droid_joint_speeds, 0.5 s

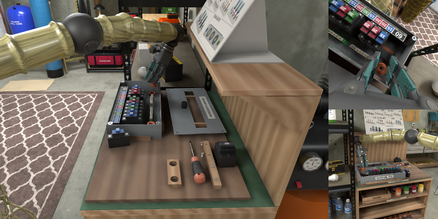R joints 103 -11 37 31 -18 -100 34, 885 130 114, -47 6 -88, 10 99 1, 28. Torso joints 643. Camera 471 -845 558, 38 77 -50, 90 -44 1

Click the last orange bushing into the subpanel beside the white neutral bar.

[-0.14, -0.06, -0.02, -0.20, 0.04, -0.09, 0.09, 0.84, 0.000]
